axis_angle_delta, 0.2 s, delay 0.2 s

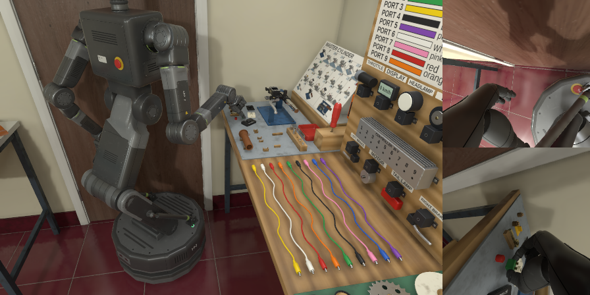R 389 -301 844, 43 -44 -79, 71 70 0, 6, tips 16 33 124, 16 62 125, 7 45 63, -10 43 56, -22 42 51. L -70 258 531, -11 -55 -83, 5 -84 55, 96, tips 15 12 123, 21 -106 124, 4 -106 125, -13 -107 122, -28 -104 102. Base. Camera -747 -974 1484, 69 49 -54, 58 -82 0

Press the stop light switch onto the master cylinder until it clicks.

right position: 0.0 0.0 0.0; rotation: 0.05 0.65 0.76 0.1; gripper: 0.9; thumb: 0.0 -0.2 0.0; index: 0.0 0.3 0.0; middle: 0.0 0.0 0.0; ring: 0.0 -0.1 0.0; little: 0.1 -0.1 0.1
left position: 0.0 0.0 0.0; index: 0.0 0.0 0.0; middle: 0.0 0.0 0.0
base: 0.0 0.0 0.0
